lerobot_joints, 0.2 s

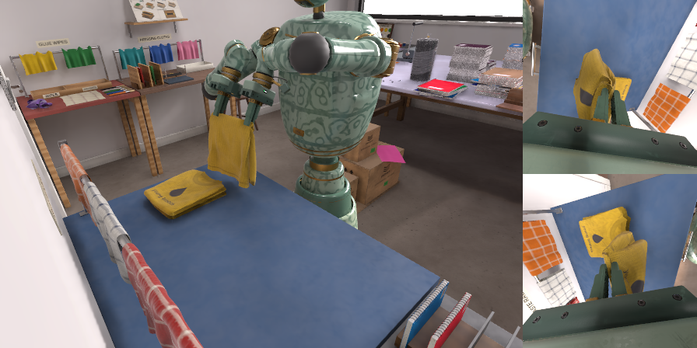R joints 59 30 -50 139 149 165 80, 417 -126 1025, 50 7 -86, -85 -14 -51, 7. L joints 108 11 -98 127 110 -119 76, 386 20 1023, 50 8 -86, 85 15 51, 7. Torso joints 323. Base. Camera 905 816 1376, -50 -71 -50, -80 59 -4
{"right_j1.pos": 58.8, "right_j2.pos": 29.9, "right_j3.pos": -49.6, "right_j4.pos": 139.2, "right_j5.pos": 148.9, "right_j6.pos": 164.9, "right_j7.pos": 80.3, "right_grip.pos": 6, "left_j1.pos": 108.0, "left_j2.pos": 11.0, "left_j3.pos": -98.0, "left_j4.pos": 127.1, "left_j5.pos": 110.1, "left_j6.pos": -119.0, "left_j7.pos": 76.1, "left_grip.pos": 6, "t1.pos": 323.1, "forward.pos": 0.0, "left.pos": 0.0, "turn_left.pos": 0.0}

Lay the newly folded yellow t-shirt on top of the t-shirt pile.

{"right_j1.pos": 59.0, "right_j2.pos": 29.8, "right_j3.pos": -49.8, "right_j4.pos": 139.2, "right_j5.pos": 148.8, "right_j6.pos": 165.0, "right_j7.pos": 80.4, "right_grip.pos": 6, "left_j1.pos": 108.0, "left_j2.pos": 11.1, "left_j3.pos": -98.0, "left_j4.pos": 127.2, "left_j5.pos": 110.1, "left_j6.pos": -119.1, "left_j7.pos": 76.0, "left_grip.pos": 4, "t1.pos": 323.2, "forward.pos": -1.8, "left.pos": -33.8, "turn_left.pos": -1.0}
